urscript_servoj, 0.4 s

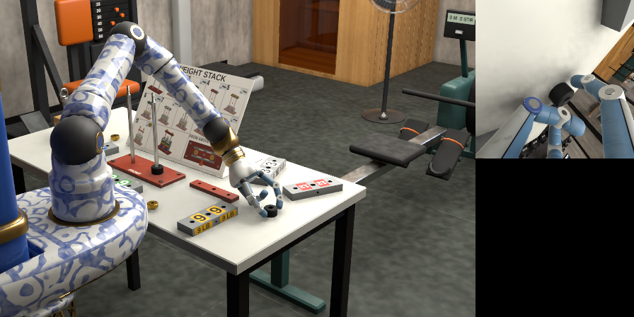R joints -33 58 -44 112 -20 24 113, 480 -189 9, 0 -70 -72, 1 -72 70, 48, tips 0 28 102, 30 17 149, -30 17 148. Torso joints 512. Base. Camera -659 -1139 773, 68 63 -39, 68 -74 0
servoj([-0.5795, 1.0122, -0.7620, 1.9597, -0.3561, 0.4259, 1.9803])
rq_move(168)
set_thumb([0.000, 0.028, 0.102])
set_index([0.030, 0.017, 0.149])
set_middle([-0.030, 0.017, 0.148])
set_torso([0.512])
set_base([0.000, 0.000, 0.0000])

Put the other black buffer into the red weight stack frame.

rq_move(188)
set_thumb([0.000, 0.028, 0.103])
set_index([0.022, 0.013, 0.148])
set_middle([-0.022, 0.013, 0.148])
set_base([0.000, 0.000, -0.0001])
